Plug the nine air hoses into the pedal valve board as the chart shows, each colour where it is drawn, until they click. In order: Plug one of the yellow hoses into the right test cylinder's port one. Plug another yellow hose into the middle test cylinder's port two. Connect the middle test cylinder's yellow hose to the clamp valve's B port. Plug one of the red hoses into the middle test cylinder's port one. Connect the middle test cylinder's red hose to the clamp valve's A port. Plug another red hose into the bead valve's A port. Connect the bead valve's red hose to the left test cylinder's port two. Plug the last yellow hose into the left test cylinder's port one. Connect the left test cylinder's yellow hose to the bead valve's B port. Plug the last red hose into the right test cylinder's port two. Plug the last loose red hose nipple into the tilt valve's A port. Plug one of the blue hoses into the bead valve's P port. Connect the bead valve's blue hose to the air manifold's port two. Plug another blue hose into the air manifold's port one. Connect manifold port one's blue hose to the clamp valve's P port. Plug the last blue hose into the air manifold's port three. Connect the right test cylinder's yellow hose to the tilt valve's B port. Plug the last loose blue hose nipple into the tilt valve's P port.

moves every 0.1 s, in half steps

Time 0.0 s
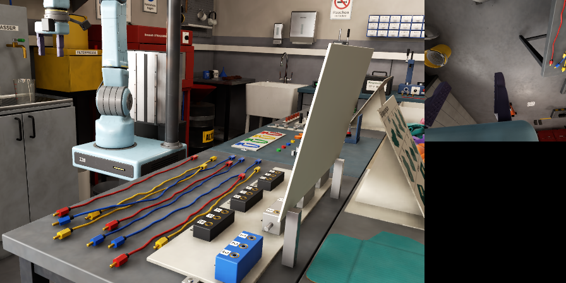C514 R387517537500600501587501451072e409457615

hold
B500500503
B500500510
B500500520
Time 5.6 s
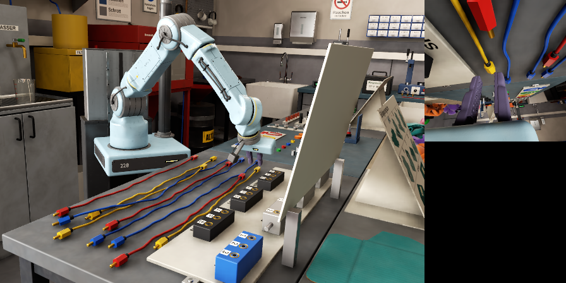C514 R537594538520588542410500543020e474494547

R508520514
R515538526503500499500
R513538523
R504526509
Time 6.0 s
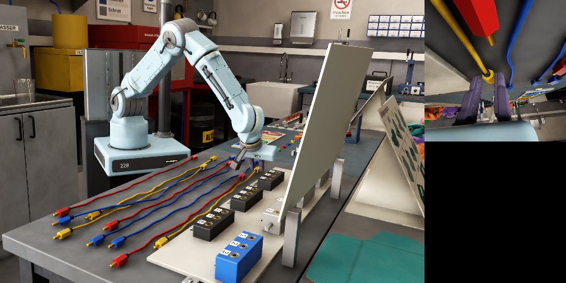C514 R539600542520588543410500543020e477498546

R501512503
R503504499
R503500499
hold
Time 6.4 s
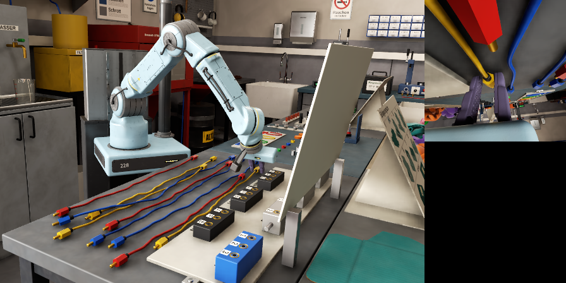C514 R540601542520588543410500543020e477499545

R500500500500500500480
hold
hold
hold
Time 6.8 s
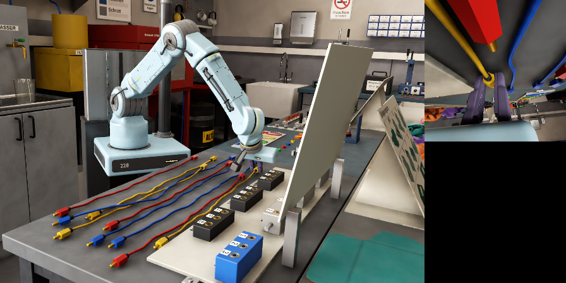C514 R540601542520588543410500543014e477499545

hold
hold
hold
hold
R495484527495498502500
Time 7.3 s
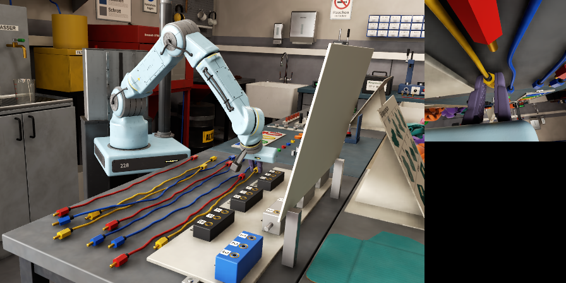C514 R539601543520588543410500543013e477499545

R490462552489496503500
R490430565476492510500
R490408556464488517500
R492390536458486518500
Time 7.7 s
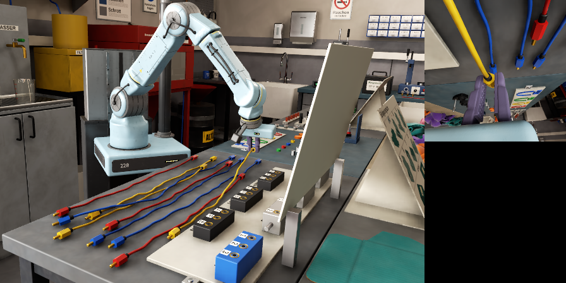C514 R538588554512595529407500538013e477484563

R493382508455486516500e483434616
R487386466452484517500e478450591
R479402430450484516500
R471440393451484515500
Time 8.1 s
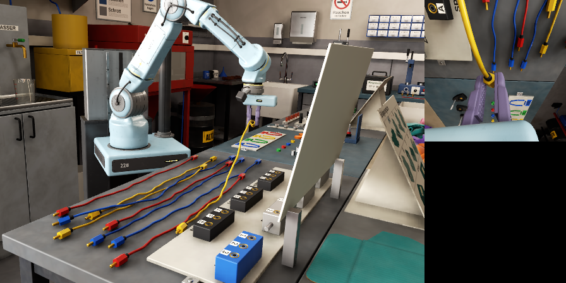C514 R534563545498600491403501525013e472472582

R468468374448484513500
R466486366446484512500
R467494364447484510500
R475502361446484507500
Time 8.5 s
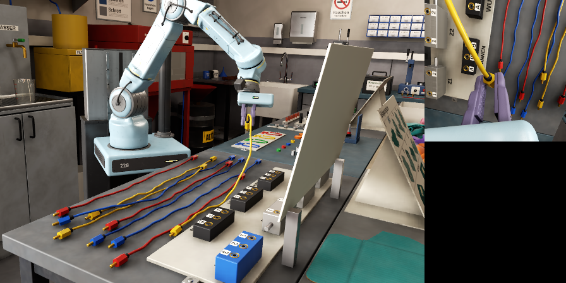C514 R527560517494589454401500513013e473473583

R487508364447484505500
R503512365447484505500e564544499
R518516371448484504500
R532520383450484500500
